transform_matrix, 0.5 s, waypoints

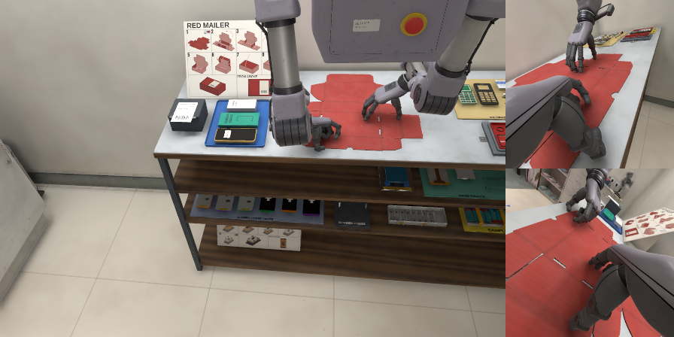R 356 -109 15, 2 3 -100, -1 100 3, 96, tips 15 -10 122, 26 106 124, 5 107 125, -16 107 121, -40 103 103. L 219 80 1, -19 -36 -91, -76 64 -9, 31, tips 19 -14 109, 24 -76 110, 5 -44 74, -11 -40 66, -27 -38 60. Base. Camera -864 128 987, 69 15 -71, 12 -99 -9
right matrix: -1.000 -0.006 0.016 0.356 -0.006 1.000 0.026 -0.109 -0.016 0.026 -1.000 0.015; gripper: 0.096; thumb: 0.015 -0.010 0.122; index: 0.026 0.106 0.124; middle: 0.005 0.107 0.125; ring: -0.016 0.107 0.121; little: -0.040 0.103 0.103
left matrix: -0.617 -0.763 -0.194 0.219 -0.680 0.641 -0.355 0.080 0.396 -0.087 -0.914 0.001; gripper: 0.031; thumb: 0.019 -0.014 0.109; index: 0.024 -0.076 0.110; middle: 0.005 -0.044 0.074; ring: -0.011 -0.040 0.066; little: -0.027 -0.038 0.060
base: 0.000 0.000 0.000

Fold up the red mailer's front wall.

right matrix: -1.000 -0.001 0.000 0.351 -0.001 1.000 -0.024 -0.111 0.000 -0.024 -1.000 0.001; gripper: 0.086; thumb: 0.015 -0.008 0.123; middle: 0.005 0.100 0.129
left matrix: -0.659 -0.746 -0.095 0.226 -0.648 0.627 -0.432 0.081 0.382 -0.223 -0.897 0.020; gripper: 0.016; thumb: 0.009 -0.020 0.108; index: 0.023 -0.076 0.110; middle: 0.005 -0.044 0.075; ring: -0.011 -0.040 0.065; little: -0.027 -0.037 0.060
